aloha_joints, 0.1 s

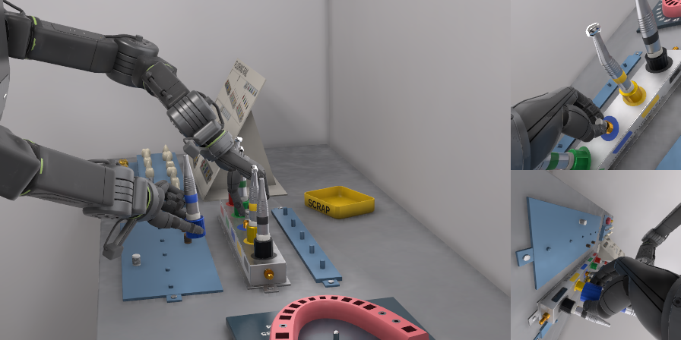R joints 42 79 -81 128 -40 -2 27, 421 -182 108, 84 18 -51, -21 98 0, 25, tips 12 20 104, 19 58 106, 6 58 106, -9 36 47, -18 35 42. L joints 74 24 -98 97 36 -64 76, 540 7 69, 0 1 -100, -98 22 0, 7, tips 13 -29 105, 18 -49 106, 4 -48 105, -11 -42 102, -23 -43 92. Torso joints 809. Base. Camera 329 -1433 514, 15 96 -25, 99 -16 -3
[1.288, 0.416, -1.715, 1.691, 0.631, -1.124, 1.319, 0.08, 0.013, -0.029, 0.105, 0.018, -0.049, 0.106, 0.004, -0.048, 0.105, -0.011, -0.042, 0.102, -0.023, -0.043, 0.092, 0.725, 1.383, -1.421, 2.239, -0.699, -0.040, 0.476, 0.32, 0.012, 0.020, 0.104, 0.019, 0.058, 0.106, 0.006, 0.058, 0.106, -0.009, 0.036, 0.047, -0.018, 0.035, 0.042, 0.809, 0.000, 0.000, 0.000]

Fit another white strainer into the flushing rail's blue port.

[1.284, 0.415, -1.716, 1.688, 0.628, -1.121, 1.320, 0.00, 0.015, -0.039, 0.102, 0.017, -0.043, 0.104, 0.004, -0.045, 0.104, -0.011, -0.042, 0.102, -0.023, -0.043, 0.092, 0.725, 1.384, -1.421, 2.240, -0.699, -0.040, 0.476, 0.13, 0.014, 0.042, 0.098, 0.018, 0.047, 0.103, 0.005, 0.047, 0.101, -0.009, 0.036, 0.047, -0.018, 0.035, 0.042, 0.809, 0.000, 0.000, 0.000]
